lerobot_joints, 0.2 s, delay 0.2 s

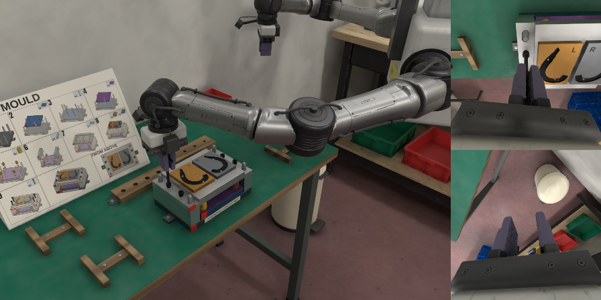R joints 85 44 -75 103 90 -102 43, 521 -217 187, 0 0 -100, 27 -96 0, 31. L joints 84 45 -71 48 76 -99 -43, 648 504 155, -1 1 -100, -69 -72 0, 6. Torso joints 268. Base. Camera 321 1276 754, 19 -81 -56, -97 -23 1
{"right_j1.pos": 85.5, "right_j2.pos": 44.0, "right_j3.pos": -74.9, "right_j4.pos": 103.3, "right_j5.pos": 89.7, "right_j6.pos": -102.3, "right_j7.pos": 43.4, "right_grip.pos": 33, "left_j1.pos": 84.5, "left_j2.pos": 44.9, "left_j3.pos": -71.1, "left_j4.pos": 47.5, "left_j5.pos": 76.2, "left_j6.pos": -99.0, "left_j7.pos": -42.7, "left_grip.pos": 6, "t1.pos": 267.6, "forward.pos": 0.0, "left.pos": 0.0, "turn_left.pos": 0.0}

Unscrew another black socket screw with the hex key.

{"right_j1.pos": 85.6, "right_j2.pos": 44.0, "right_j3.pos": -74.8, "right_j4.pos": 103.3, "right_j5.pos": 89.8, "right_j6.pos": -102.5, "right_j7.pos": 43.4, "right_grip.pos": 33, "left_j1.pos": 84.6, "left_j2.pos": 44.6, "left_j3.pos": -70.7, "left_j4.pos": 46.6, "left_j5.pos": 76.5, "left_j6.pos": -99.5, "left_j7.pos": 7.6, "left_grip.pos": 0, "t1.pos": 266.0, "forward.pos": -0.1, "left.pos": 0.0, "turn_left.pos": 0.0}
